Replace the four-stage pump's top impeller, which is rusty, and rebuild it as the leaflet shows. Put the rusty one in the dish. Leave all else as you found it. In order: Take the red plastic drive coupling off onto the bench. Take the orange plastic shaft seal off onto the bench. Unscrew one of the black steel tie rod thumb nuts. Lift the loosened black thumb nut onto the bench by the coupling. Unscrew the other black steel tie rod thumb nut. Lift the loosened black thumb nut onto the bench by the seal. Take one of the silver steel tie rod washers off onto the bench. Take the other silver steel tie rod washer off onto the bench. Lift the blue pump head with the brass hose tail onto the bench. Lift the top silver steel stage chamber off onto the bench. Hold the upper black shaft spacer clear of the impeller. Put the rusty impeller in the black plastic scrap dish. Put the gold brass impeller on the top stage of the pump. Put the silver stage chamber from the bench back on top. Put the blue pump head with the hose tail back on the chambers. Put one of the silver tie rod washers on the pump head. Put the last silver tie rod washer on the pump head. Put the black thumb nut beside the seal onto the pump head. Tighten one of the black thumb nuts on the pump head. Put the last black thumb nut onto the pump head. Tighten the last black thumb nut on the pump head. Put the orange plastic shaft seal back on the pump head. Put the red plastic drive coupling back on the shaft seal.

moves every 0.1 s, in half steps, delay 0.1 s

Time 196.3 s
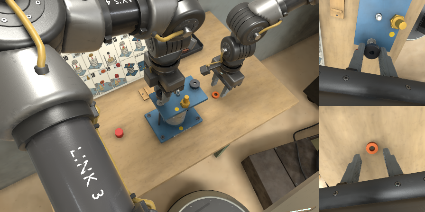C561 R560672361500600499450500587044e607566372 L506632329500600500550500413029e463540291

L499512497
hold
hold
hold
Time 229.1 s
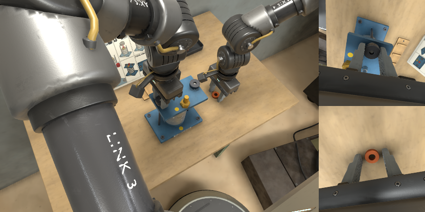C561 R559681361500600500451500587041e606573372 L506639329500600500462500592028e473530293

L502500501500552500500
L502500501500540500500e496506499
L502500501500538500500e488514499
L502500501500528500500
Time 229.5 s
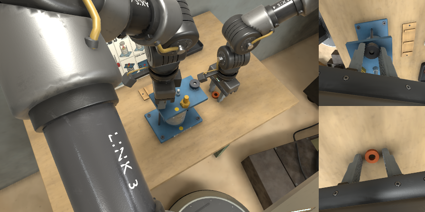C561 R559681361500600500451500587041e606573372 L506639329500600500495500600028e472531292

L502500501500518500500
L502500501500514500500
L502500501500514500500
L502500501500514500500
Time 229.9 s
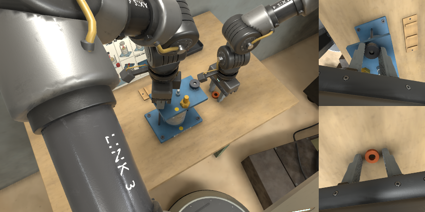C561 R559681361500600500451500587041e606573372 L506639329500600500505500600028e472531292

L502500501500514500500
L502500501500512500500
L502500501500512500500
L502500501500514500500
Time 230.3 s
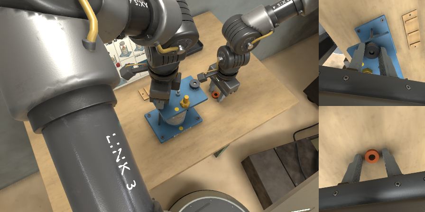C561 R559681361500600500451500587041e606573372 L506639329500600500514500599028e473531292

L500500500500500500500
hold
hold
hold
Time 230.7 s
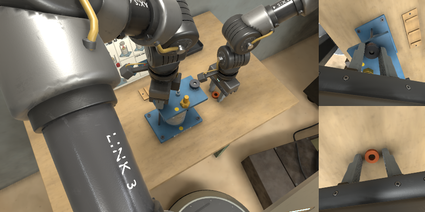C561 R559681361500600500451500587041e606573372 L506639329500600500516500599028e473531292

hold
R500500500500500500475 L500500500500498500516
hold
hold
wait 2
